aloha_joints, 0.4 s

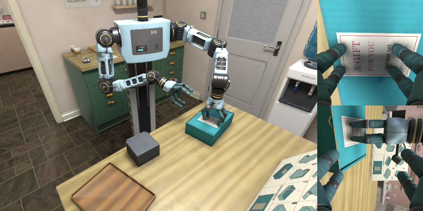R joints 4 11 -51 119 -15 -48 29, 444 88 178, 76 53 -37, 34 17 93, 83, tips 18 -50 131, 19 50 131, -19 50 131, -19 -49 131. L joints 75 32 -91 70 80 -77 66, 559 193 89, 1 0 -100, -89 -45 -1, 61, tips 19 37 131, 19 -40 130, -19 -46 131, -19 36 131. Torso joints 814. Base. Camera 1131 -349 663, -77 32 -55, 38 92 -1
[1.310, 0.560, -1.583, 1.223, 1.401, -1.346, 1.151, 0.54, 0.019, 0.037, 0.131, 0.019, -0.040, 0.130, -0.019, -0.046, 0.131, -0.019, 0.036, 0.131, 0.073, 0.200, -0.898, 2.074, -0.261, -0.842, 0.512, 0.74, 0.018, -0.050, 0.131, 0.019, 0.050, 0.131, -0.019, 0.050, 0.131, -0.019, -0.049, 0.131, 0.814, 0.000, 0.000, 0.000]

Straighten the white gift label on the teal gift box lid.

[1.302, 0.565, -1.582, 1.234, 1.406, -1.349, 1.155, 0.73, 0.019, 0.044, 0.131, 0.019, -0.054, 0.130, -0.019, -0.043, 0.131, -0.019, 0.044, 0.131, 0.074, 0.199, -0.899, 2.072, -0.261, -0.843, 0.512, 0.75, 0.018, -0.050, 0.131, 0.019, 0.050, 0.131, -0.019, 0.050, 0.131, -0.019, -0.050, 0.131, 0.814, 0.000, 0.000, 0.000]
